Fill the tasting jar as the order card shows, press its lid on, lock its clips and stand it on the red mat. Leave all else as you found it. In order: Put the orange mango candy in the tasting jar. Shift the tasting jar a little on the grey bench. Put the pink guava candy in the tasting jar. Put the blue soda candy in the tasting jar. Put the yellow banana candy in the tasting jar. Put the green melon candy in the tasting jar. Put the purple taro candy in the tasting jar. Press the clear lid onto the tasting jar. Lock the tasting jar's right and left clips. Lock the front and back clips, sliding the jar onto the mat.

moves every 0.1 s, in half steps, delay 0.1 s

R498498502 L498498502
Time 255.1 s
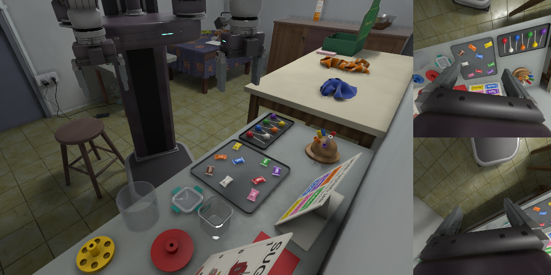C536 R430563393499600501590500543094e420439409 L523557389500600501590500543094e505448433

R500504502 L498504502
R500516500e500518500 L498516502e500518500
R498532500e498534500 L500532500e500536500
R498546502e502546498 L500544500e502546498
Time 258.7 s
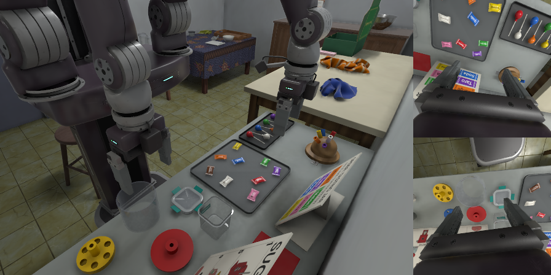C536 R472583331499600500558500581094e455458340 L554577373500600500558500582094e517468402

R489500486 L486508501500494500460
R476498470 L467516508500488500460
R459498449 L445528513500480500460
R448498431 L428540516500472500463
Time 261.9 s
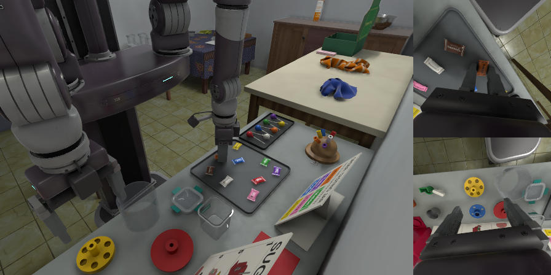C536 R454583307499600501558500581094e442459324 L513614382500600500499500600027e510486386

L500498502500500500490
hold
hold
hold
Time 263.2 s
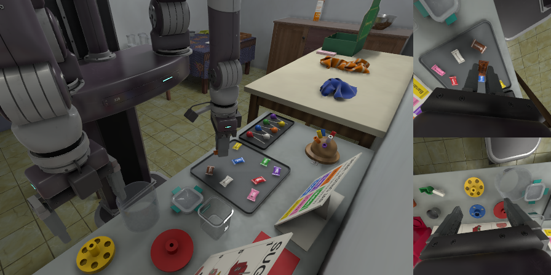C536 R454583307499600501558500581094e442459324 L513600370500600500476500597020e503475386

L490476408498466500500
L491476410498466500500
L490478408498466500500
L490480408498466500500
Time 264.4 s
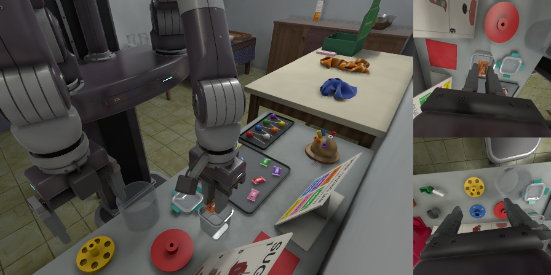C536 R454583307499600501558500581094e442459325 L508593321500600501424500565020e493488369

hold
L501510506
L504526509
L504544509
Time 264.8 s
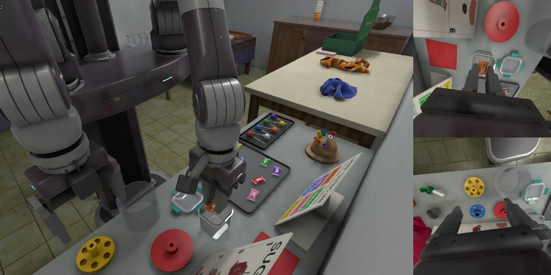C536 R454583307499600501558500581094e442459324 L508594322500600500424500565020e493488369

L503558506
L500564502
L500560502
L498546502
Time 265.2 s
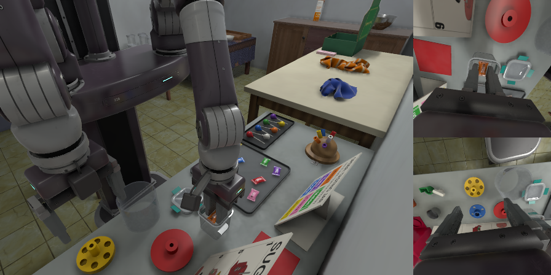C536 R454583307499600501558500581094e442459324 L509606322500600501424499565020e495497367

L500528502498500498510
L500512502498500500504
hold
hold
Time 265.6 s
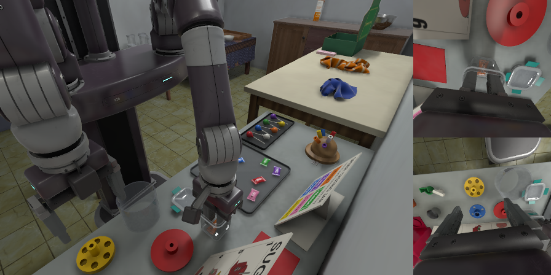C536 R454583307499600501558500581094e442459324 L509613323500600500424500565023e495502365

hold
hold
L498484502
L498462502
L500432502
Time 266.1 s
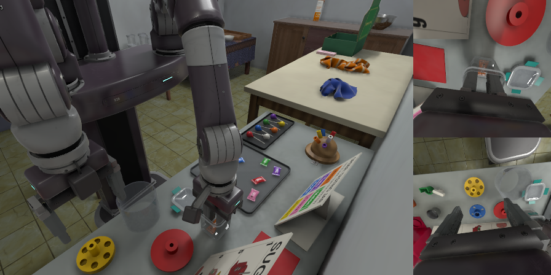C536 R454583307499600501558500581094e442459324 L509612323500600500424500565023e495501365

L501414506500500500504
L508418511500498500500
L518440519500496500500
L540470539502492500500
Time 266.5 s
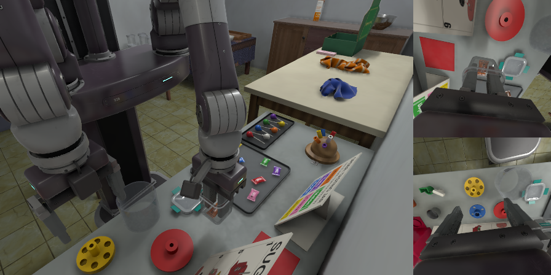C536 R454583307499600501558500581094e442459324 L509597323500600499423500564025e494489370

L560496556502492500500
L570510566500490500500
L571518570500490500500
L565534563500490500500
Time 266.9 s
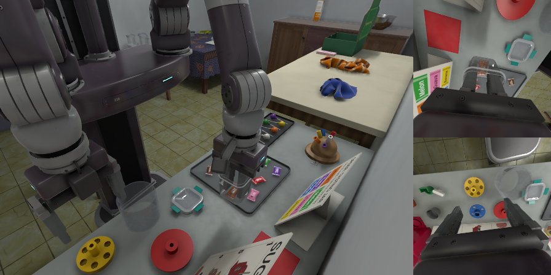C536 R454583307499600501558500581094e442459324 L521594334500600500420500559025e502484375

L555550554502490498500
L538554537502492498500
L523548522500494498500
L510528510
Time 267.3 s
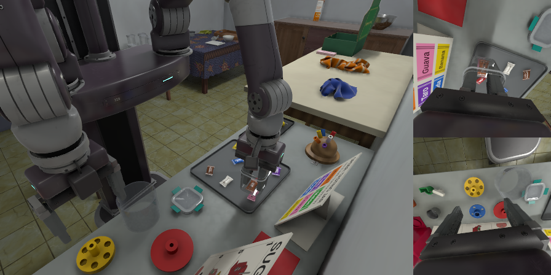C536 R454583307499600501558500581094e442459324 L533604345500600500416500554025e511489378

hold
L498500502500500500500
hold
hold
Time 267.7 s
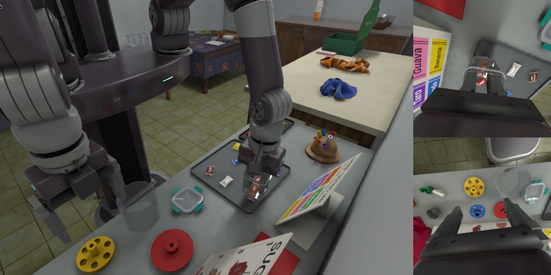C536 R454583307499600501558500581094e442459324 L534608346500600500415500552025e512492378

hold
L491492494500502500500
L481488485500504500500
L463488468500508500500
L446492455500510500500
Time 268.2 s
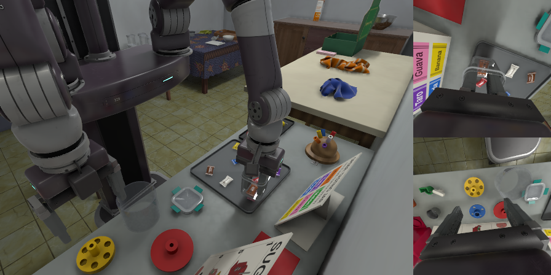C536 R454583307499600501558500581094e442459324 L532607344500600500416500554025e511491377

L437498447500510500500
L434500444500512500500
L436500445498512500500
L444504452498510500500
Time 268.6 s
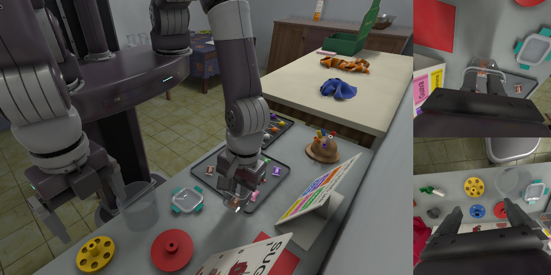C536 R454583307499600501558500581094e442459324 L519606333500600500420500560025e502493371

L461516467498508500500
L479528484
L493528495
L498520500
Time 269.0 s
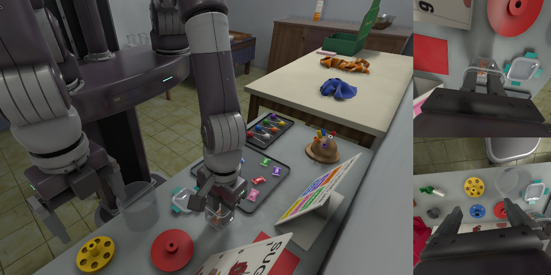C536 R454583307499600501558500581094e442459324 L511610325501600500424500565025e496498367

hold
L500502502
hold
L500498502500500500497
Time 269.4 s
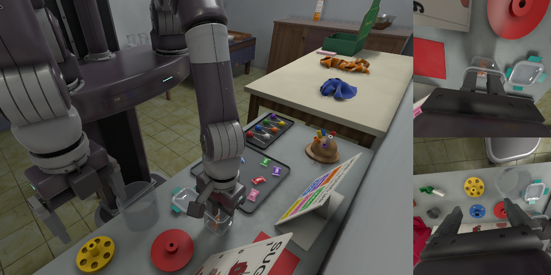C536 R454583307499600501558500581094e442459324 L510613325500600500424500565025e496501366

hold
hold
L498498502
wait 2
L500476502
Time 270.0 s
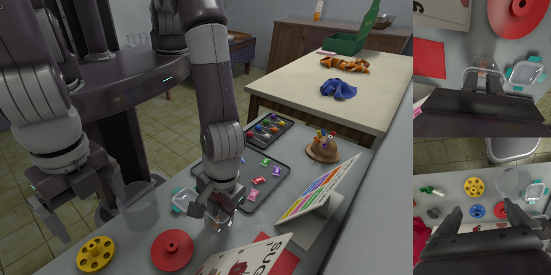C536 R454583307499600501558500581094e442459324 L510613325500600500424500565022e496501366

L500452502
L501426504
L505412507500498500505
L525434526500494500500
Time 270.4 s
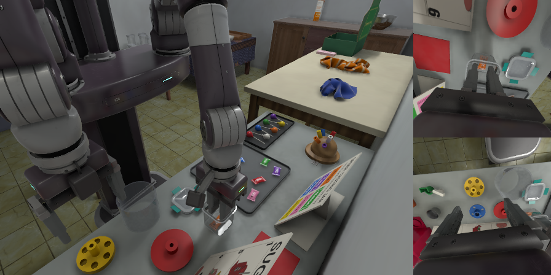C536 R454583307499600501558500581094e442459324 L511604325500600500424501565022e496493369

L550464547500492502500
L571488564502490502500
L581500570502488500500
L571522564500488500500
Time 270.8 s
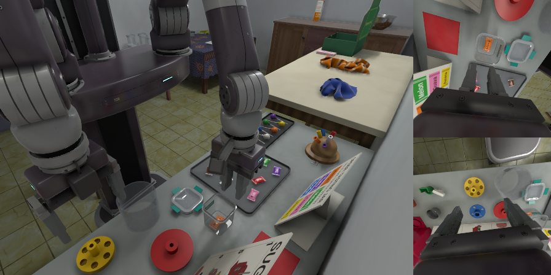C536 R454583307499600501558500581094e442459324 L520595334500600500420500560027e501484375

L555544550500490500500
L539558535502492498500
L522558520502494498500
L511538512500496498500
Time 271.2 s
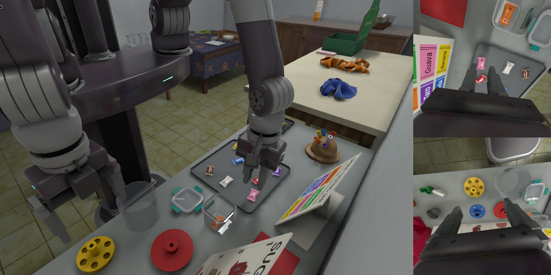C536 R454583307499600501558500581094e442459324 L533603344499600500416500554027e511489379

L503512506
hold
hold
hold
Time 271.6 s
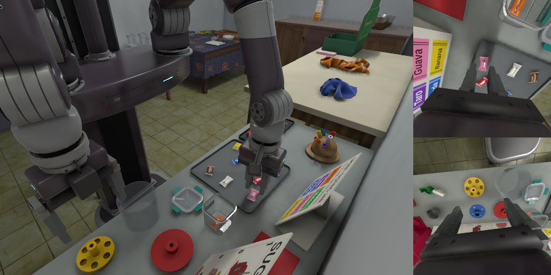C536 R454583307499600501558500581094e442459324 L534608346500600500415500553027e512492378

L498508502500494500500
L495518507500488500500
L495524507500490500500
L498524502
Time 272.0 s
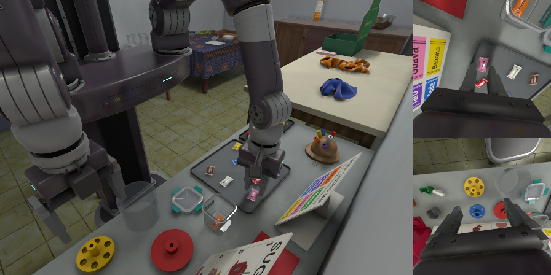C536 R454583307499600501558500581094e442459324 L534610346500600500413500549027e512494378

L500516502
hold
hold
L498498502500500500490
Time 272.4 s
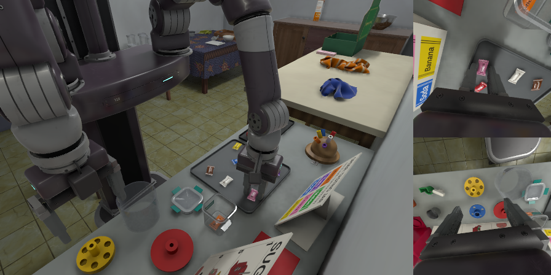C536 R454583307499600501558500581094e442459324 L534614346500600500412500547027e513497377

hold
L500496502
L500482502
L496462499500502500500
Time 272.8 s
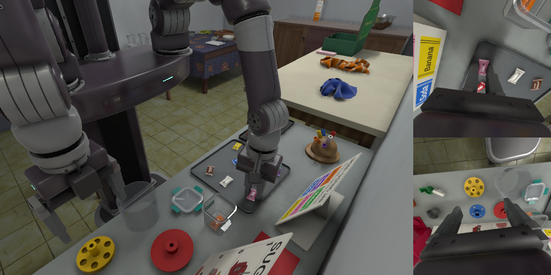C536 R454583307499600501558500581094e442459324 L534614347500600500412500547020e513497377

L484440489500508500500
L471426475500512500500
L453430458500514500500
L440446444500516502500
